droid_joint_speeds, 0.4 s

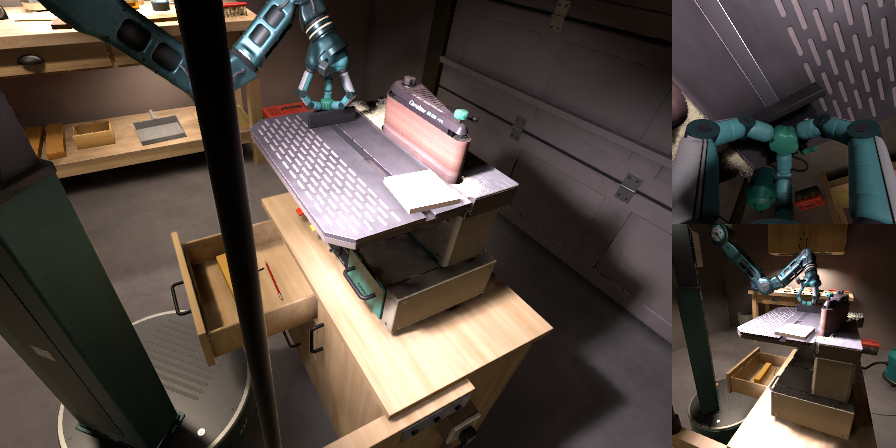R joints 37 39 93 -39 -108 -133, 432 -349 980, 1 -2 -100, 24 97 -2, 29, tips 0 -22 134, 20 11 137, -21 12 136. Torso joints 670. Camera -385 -632 1344, 74 22 -64, 32 -95 4

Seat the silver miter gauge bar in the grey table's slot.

[0.00, 0.03, 0.02, -0.01, -0.03, -0.03, 0.78, 0.000, -0.003, 0.000, 0.000, 0.000, 0.000, 0.003, 0.000, 0.000, 0.000]
